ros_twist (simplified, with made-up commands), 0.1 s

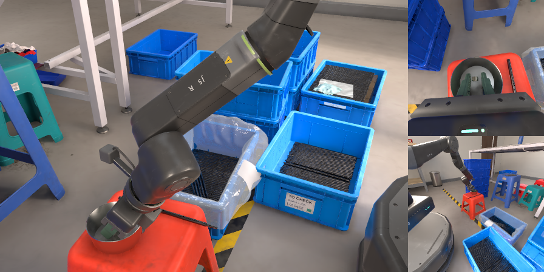R 330 716 293, 41 41 -81, 71 -71 0, 24. Camera -196 745 815, 78 -32 -54, -38 -92 0

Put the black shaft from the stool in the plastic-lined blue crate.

twist: {linear: {x: 0.003, y: -0.038, z: 0.118}, angular: {x: 0.00, y: 0.00, z: 0.00}}
gripper: {position: 0.024}
